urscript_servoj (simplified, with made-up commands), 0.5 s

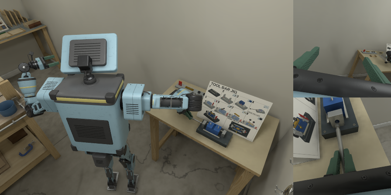R joints 83 89 -111 113 -127 98 155, 195 -613 52, -37 -60 -71, -85 52 0, 11. L joints 13 50 47 114 -66 78 -29, 363 433 424, 68 -72 -9, -73 -69 -1, 110. Torso joints 517. Base. Camera -735 -438 1125, 72 12 -69, 12 -99 -5
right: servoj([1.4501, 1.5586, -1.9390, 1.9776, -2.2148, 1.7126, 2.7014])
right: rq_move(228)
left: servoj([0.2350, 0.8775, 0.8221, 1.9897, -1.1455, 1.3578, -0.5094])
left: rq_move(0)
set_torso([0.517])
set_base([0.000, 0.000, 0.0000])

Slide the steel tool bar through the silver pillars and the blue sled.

right: servoj([1.4462, 1.5862, -1.9342, 1.9820, -2.2262, 1.7033, 2.6816])
right: rq_move(255)
set_base([0.000, 0.000, -0.0001])
